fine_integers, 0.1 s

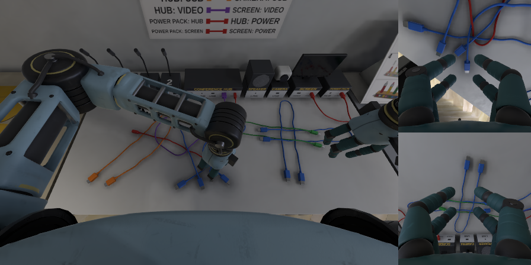R 290 -371 190, 1 0 -100, 0 100 0, 27, tips 19 -21 131, 19 22 131, -19 22 131, -19 -22 131. L 276 -54 103, 1 -1 -100, 74 -67 1, 27, tips 19 22 131, 19 -21 131, -19 -22 131, -19 22 131. Base. Head 0 60. Camera 119 -4 570, 50 0 -87, 0 -100 0
28969,-37148,19020,-11,31326,53,2707,1858,-2131,13115,1857,2196,13110,-1857,2189,13118,-1857,-2172,13123,27599,-5371,10312,28652,12625,96,2661,1871,2171,13105,1857,-2110,13077,-1857,-2157,13093,-1857,2170,13105,0,0,0,-10,10490

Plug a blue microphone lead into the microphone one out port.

28973,-37063,19066,-9,31320,31,2708,1858,-2135,13112,1857,2228,13095,-1857,2180,13123,-1857,-2206,13136,26833,-452,7967,30386,7774,23,2702,1870,2119,13113,1857,-2146,13086,-1857,-2187,13101,-1857,2172,13063,-5,17,-1,-9,10471
